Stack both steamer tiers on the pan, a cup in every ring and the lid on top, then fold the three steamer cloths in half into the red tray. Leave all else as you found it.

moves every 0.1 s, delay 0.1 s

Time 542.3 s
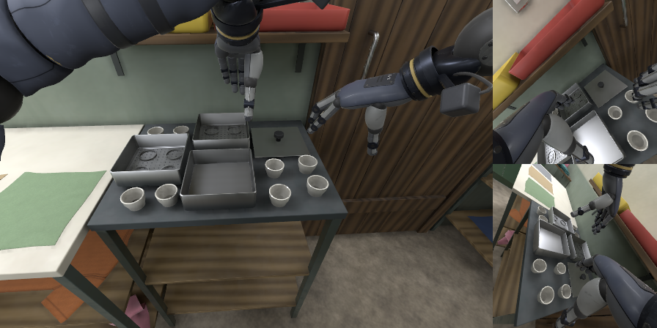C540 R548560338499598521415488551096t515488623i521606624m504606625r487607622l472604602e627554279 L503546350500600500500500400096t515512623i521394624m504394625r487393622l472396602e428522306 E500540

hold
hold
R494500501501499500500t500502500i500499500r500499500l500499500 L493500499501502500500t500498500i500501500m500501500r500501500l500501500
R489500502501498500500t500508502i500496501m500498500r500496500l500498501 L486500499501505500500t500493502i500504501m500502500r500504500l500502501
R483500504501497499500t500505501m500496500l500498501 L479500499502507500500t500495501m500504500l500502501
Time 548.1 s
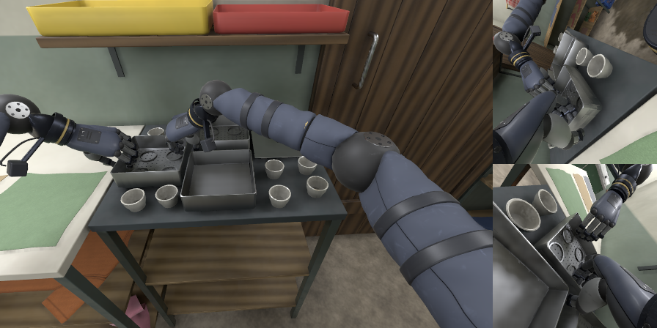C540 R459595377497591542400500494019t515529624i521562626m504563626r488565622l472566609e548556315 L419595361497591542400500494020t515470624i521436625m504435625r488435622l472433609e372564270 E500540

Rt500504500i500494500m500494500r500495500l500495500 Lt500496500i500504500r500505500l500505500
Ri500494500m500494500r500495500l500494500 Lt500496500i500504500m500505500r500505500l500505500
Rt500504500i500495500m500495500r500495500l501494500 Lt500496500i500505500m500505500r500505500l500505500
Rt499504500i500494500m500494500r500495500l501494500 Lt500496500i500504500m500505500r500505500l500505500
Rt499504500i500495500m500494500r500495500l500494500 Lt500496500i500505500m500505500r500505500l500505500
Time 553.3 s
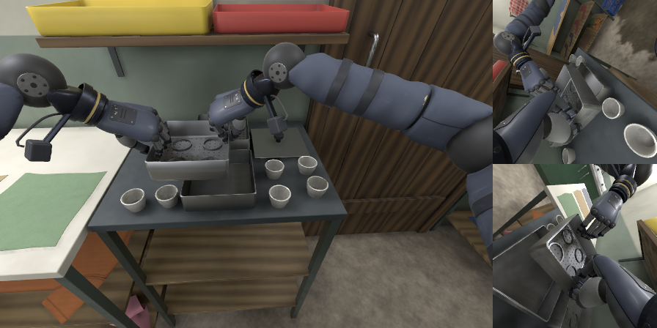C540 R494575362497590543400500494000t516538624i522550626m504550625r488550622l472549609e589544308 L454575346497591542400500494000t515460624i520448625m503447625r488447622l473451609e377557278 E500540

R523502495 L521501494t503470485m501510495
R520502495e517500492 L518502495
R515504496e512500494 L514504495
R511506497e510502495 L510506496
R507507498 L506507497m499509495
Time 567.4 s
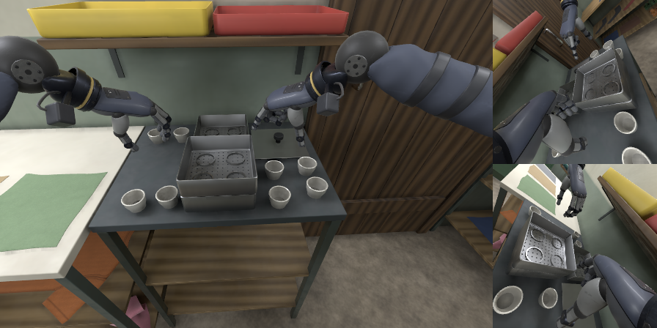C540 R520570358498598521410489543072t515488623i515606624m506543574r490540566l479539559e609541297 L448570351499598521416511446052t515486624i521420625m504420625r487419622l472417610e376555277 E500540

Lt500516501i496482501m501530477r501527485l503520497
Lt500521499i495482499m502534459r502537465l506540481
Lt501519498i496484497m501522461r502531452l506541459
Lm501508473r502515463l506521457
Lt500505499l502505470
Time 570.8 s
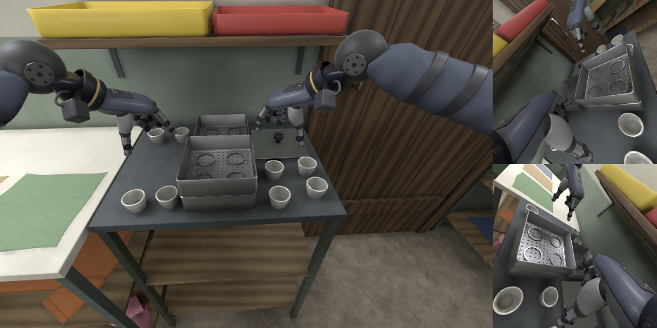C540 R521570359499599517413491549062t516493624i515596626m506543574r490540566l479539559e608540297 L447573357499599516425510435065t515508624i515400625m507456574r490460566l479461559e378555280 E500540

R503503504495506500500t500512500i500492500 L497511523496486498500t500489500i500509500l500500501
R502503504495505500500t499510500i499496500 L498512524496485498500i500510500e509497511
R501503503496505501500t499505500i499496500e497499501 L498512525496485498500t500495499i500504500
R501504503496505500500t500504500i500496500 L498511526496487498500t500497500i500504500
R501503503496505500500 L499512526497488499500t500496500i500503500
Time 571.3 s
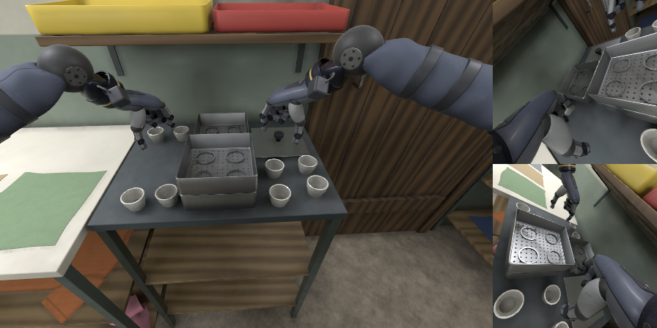C540 R522571361500600508419495558044t515507625i515589626m506543574r490540566l479539559e606539298 L446578370500600507445506416046t515495625i515411626m506456575r490460566l478461560e384553288 E500540

R500504502497505500500i500498500 L500514525498488499500t500494500i500508500m500500499l501500499
R499504502497504500500t501512500i501489500m500500498r500500498l500500499 L501515525498488500500t500499500i500502500l501500500
R498504501497503500500t500503500i500496500m500500499r500500499l500501500 L502514525497489500500t500491500i500509500l500500499
R498505501498503500500t500511499i501488499m500500498r500500498l500500498 L502513526498490500500t500501500i500498500r500500501l500500501
R499506501498503500500t499494500i499505500m500500501r500500501l500500501 L503513526499492500500m500500501l500499500
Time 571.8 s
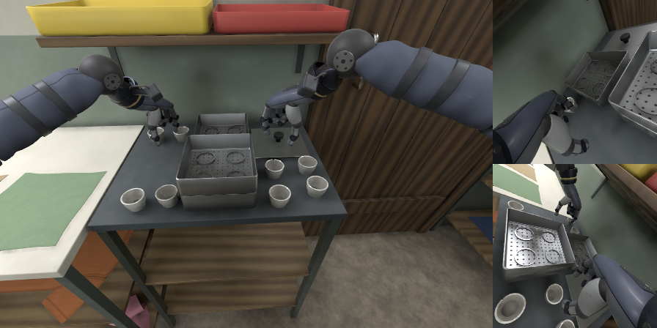C540 R522574362500600502424499565032t516514625i515580626m506543573r490540565l479539559e604539299 L447586384500600501465501406035t515488625i515420626m506456574r490460566l479461559e393555297 E500540

R499507501498502500500 L503511526499493500500l501500500
R499509501 L502508527
R500512500i500503500 L502505527500498500500
R500517500 L502503526
R500519500 L502502523
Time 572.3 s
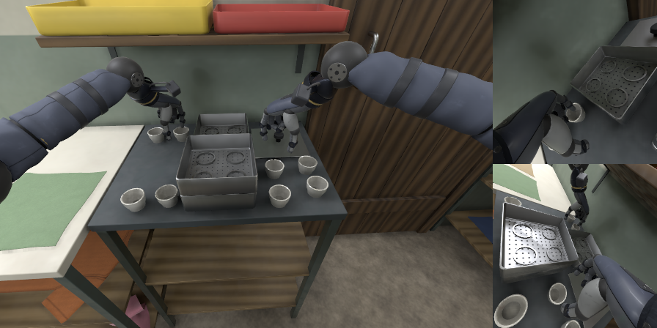C540 R521580362500600500425500566041t515509625i515585626m506543574r490540566l479539560e604542300 L448590399500600499471499404041t515492625i515415626m506456575r490460566l479461560e406556305 E500540

R500519499 L501501519
R500516500 L500500516
R500512500 L500500511
R500508499 L501500507
R500504499 L500500504
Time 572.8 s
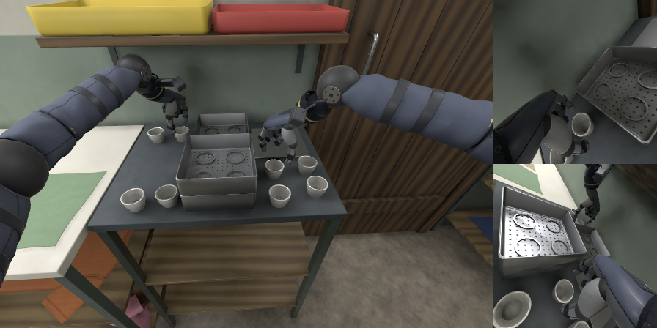C540 R521588362500600500425500566041t515509625i515585626m506543574r490540566l479539560e605546300 L448591407500600500471500404041t515492625i515415626m506456575r490460566l479461560e415555310 E500540

hold
R500500500
hold
R500500500
R500504500e501498499 L500503500
R500510501 L499507501
R501513501 L499509502
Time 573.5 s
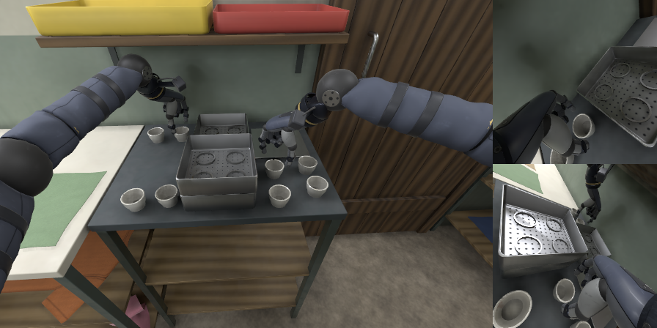C540 R521590362500600500425500566041t515509625i515585626m506543574r490540566l479539560e605546300 L448592407500600500471500404041t515492625i515415626m506456575r490460566l479461560e415556310 E500540

R501514501 L500510501
R500513500 L501509500
R500511499500501500500 L500508500
R500509499 L500507500
R500507500 L500505500
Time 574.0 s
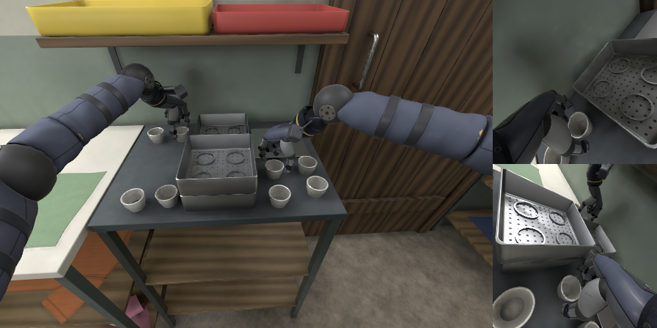C540 R522597362500600500425500566041t515509625i515585626m506543574r490540566l479539560e606549300 L448597408500600500471500404041t515492625i515415626m506456575r490460566l479461560e415559310 E500540

hold
hold
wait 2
Rt500504500i500497500 Lt500496500i500503500
Lt500495500i500504500
Rt500504500i500496500 Li500504500
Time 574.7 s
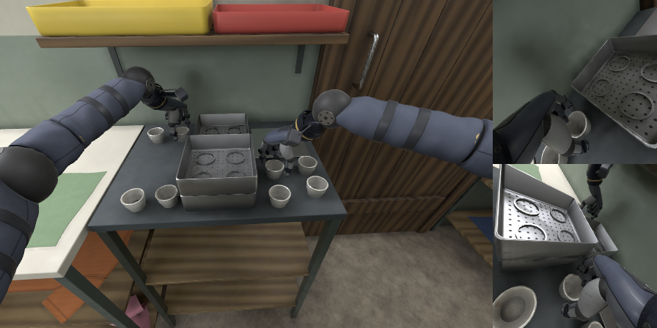C540 R522598362500600500425500567037t515511625i515583626m506543574r490540566l479539560e606549301 L448598408500600500471500404038t515489625i515417626m506456575r490460566l479461560e415559310 E500540

Rt500503500i500496500 Lt500497500i500504500
Rt500503500i500496500 Lt500497500i500505500
Rt500503500i500495500 Lt500497500i500505500
Rt500503500i500495500 Lt500497500i500505500
Rt500504500i500494500 Lt500496500i500506500
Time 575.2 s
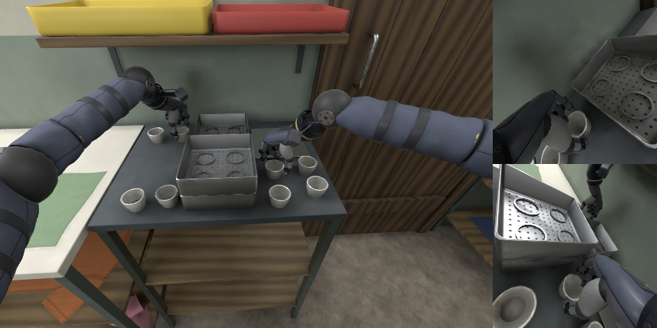C540 R522598362500600500425500567030t515515625i515577626m506543574r490540566l479539560e606549301 L448598408500600500471500404030t515485625i515424626m506456575r490460566l479461560e415559310 E500540

Rt500504500i500494500 Lt500496500i500506500
Rt500502499i500497499 Lt500499500i500502500
Rt501506499i501493499m500500499r500500498l500500499 Lt500495499i500505499m500500499r500500499l500500499
Rt501511498i501489498m500500497r500500497l501500497 Lt501490498i501510498m500500497r500500497l500500498
Rt501512498i501489498 Lt501488498i501512497l500500497
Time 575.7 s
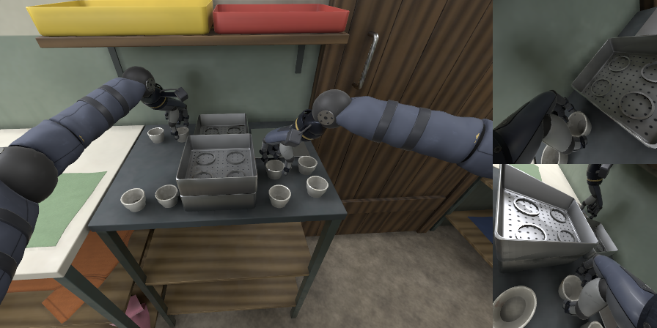C540 R522598362500600500425500567028t515516624i515574625m506543573r490540565l479539559e606549300 L448598408500600500471500404027t515483624i515426626m506456574r490460565l479461559e415559310 E500540

Rt501513498i501488498m500500497r500500497 Li501511498m500500497r500500497
Rm500500497r500500497l501500497 Lt501487498i501512498m500500497r500500497l501500497
Rm500500497 Lm500500497r500500497
Rm500500497r500500497 Lm500500497r500500497l501499498
R500499500t501511499m500500497r500500497l500500498 Lt500489499m500500497r500500497l500500498
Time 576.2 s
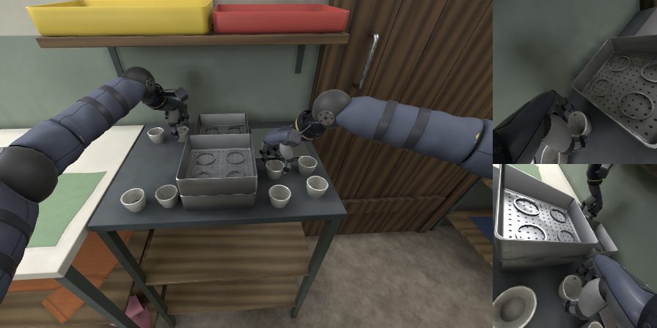C540 R522598362500600500425500567027t515517624i515574625m506543569r490540561l479539555e606549300 L448598408500600500471500404026t515483624i515427625m506456569r491460561l480461555e415559310 E500540

R500495500t501510499i501490498m500500497l500500498 L500498500t500490499i501511498m500500497l500500498
R500490500t501509499m500500497r500501498 L500497499i501510498m500500497r500499497l500500498
R500485499i501491499m500500497r500501498l500501498 L500495499t501491499i501509499m500500497
R500480499t501509499i501492499m500501498 L499494499r499499498l500499499
R500475500r499501499 L499493498i501508499m500499498r499499499
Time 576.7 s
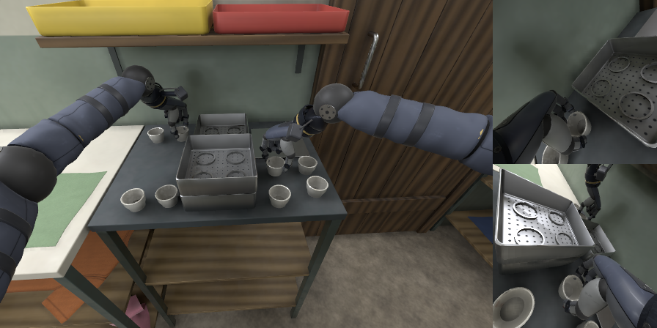C540 R522593362500600500425500567027t515517624i515574625m506543564r491541557l479540552e605547300 L448597407500600500472500404027t515483624i515427626m506456565r491459557l479460552e415558310 E500540

R499472500t501508499r499502499l500501500e497484499 L499493496r499498499
R498470499e498488499 L499493493t501492499l500499500e492494496
R497469499e495485500 L498493490
R495469500 L498494484
R492470500 L497495477t500492499m500500501
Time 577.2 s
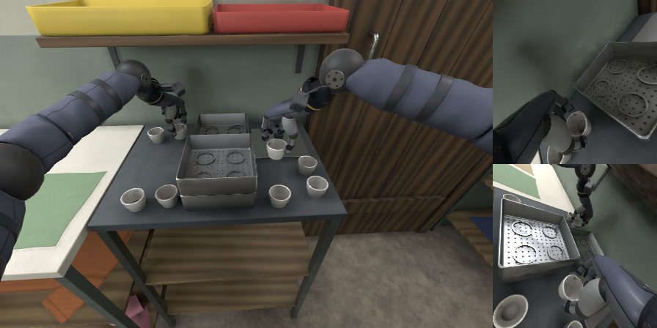C540 R521577362500600500425500567028t515517624i515574626m506544563r490542556l478541552e603539300 L447593404500600500472500404027t515483624i515427626m506455563r490458557l478459552e409556307 E500540

R488476500m500500501 L496494472
R485482499i500492499r500500501 L495493471500501500500
R478490499 L495492473499503500500
R472495500 L495492475499505500500
R469497500 L495492477499506499500e482497485
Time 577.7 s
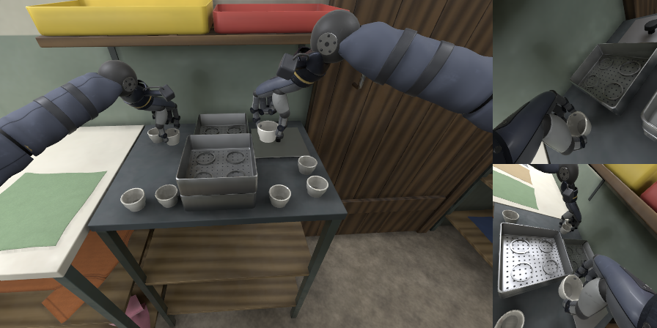C540 R512567362500600500425500567028t515517624i515574626m506544564r490542557l478541552e594534304 L445589389500600500469500405027t515483624i515427626m506455564r490457557l478459552e395556298 E500540

R469498500e477492508 L495491479499507499500e484496486
R473498499 L494488478500509500500
R478500499 L493487476500510500500
R485505499 L492485477499510500500
R492510500 L493483479499509500500
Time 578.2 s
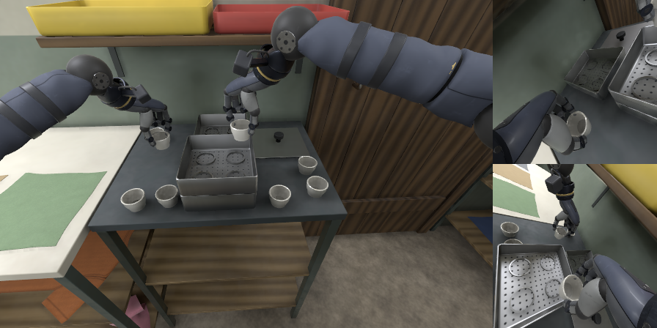C540 R497567362500600500425500567028t515517624i515574626m506544564r490542557l478541552e584532308 L441583375500600500453500412027t515483624i515427626m506455564r490457557l478459552e386555290 E500540

R496513500 L494483483500508500500
R498515500 L495484487500507500500
R499514499 L495486490499506500500
R499512499 L496489492499505500500
R500509500 L497491494500503500500
